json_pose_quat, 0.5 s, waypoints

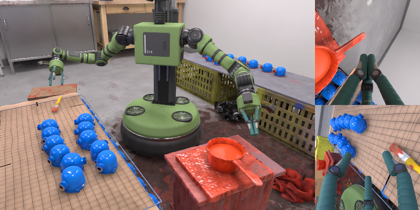R 298 -585 333, 75 37 -54, 16 -90 -40, 63. L 649 501 359, 82 18 -55, 30 69 66, 2. Camera 1415 344 807, -87 -23 -43, -25 97 0
{"right": {"position": [0.298, -0.585, 0.333], "rotation": [0.221, -0.878, 0.016, -0.424], "gripper": 0.063}, "left": {"position": [0.649, 0.501, 0.359], "rotation": [0.402, 0.303, 0.826, 0.254], "gripper": 0.002}}

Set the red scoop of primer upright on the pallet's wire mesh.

{"right": {"position": [0.233, -0.652, 0.294], "rotation": [0.212, -0.889, 0.038, -0.404]}, "left": {"position": [0.691, 0.516, 0.305], "rotation": [0.245, 0.488, 0.750, 0.373], "gripper": 0.000}}
